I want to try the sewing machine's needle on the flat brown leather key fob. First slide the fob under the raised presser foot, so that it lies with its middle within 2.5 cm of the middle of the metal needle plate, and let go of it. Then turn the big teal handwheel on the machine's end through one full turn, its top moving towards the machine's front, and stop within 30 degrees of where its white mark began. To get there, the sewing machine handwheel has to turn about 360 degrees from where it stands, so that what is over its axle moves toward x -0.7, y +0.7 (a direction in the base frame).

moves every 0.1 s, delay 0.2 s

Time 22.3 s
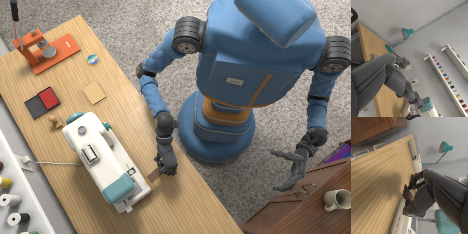C571 R481775286453579461551488415016t517524608i526567609m506545565r487542558e468763393 L585723277402483490491493599096t517513622i529394624m506393625r482393621e661770365

Rt500500499i500497499r500500501
Rm500499502
Rr500499502
Rt500503499i500496499r500499502
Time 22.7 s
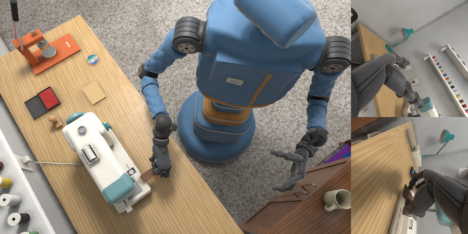C571 R478777285450579463547489412016t517523608i526567609m506545564r487542557e468763393 L585723277402483490491493599096t517513622i529394624m506393625r482393621e661770365

R500498500
R496499497
R491500493
R486500490
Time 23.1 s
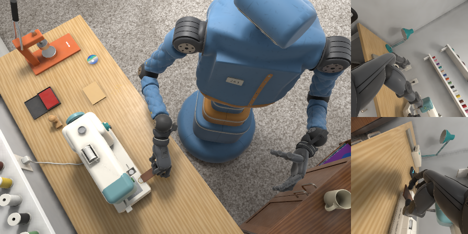C571 R478777284450579463547489412015t517523608i526567610m506544566r487541560e468763392 L585723277402483490491493599096t517513622i529394624m506393625r482393621e661770365

R483499488
R481499486
R480499486500499500500
R480498487
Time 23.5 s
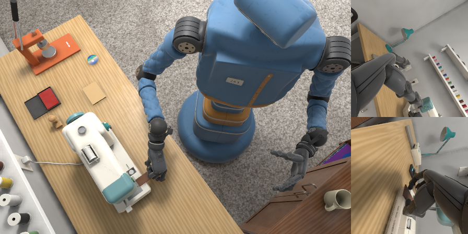C571 R471777279450579464547489412015t517524608i526567610m506544566r487541560e465761389 L585723277402483490491493599096t517513622i529394624m506393625r482393621e661770365

R481499488
R485501490
R490502493
hold
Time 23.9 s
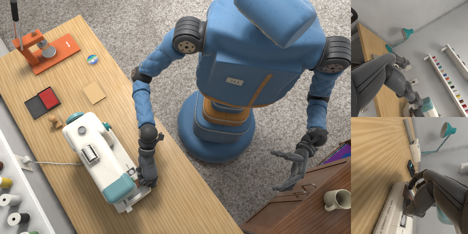C571 R463778273451579463547489413015t517524608i526567610m506544566r487541560e461757385 L585723277402483490491493599096t517513622i529394624m506393625r482393621e661770365

hold
R500499501
hold
Rt501501499i500497498m500500501
Rt500501500i500499500
Rt500499500i500501500m500500499
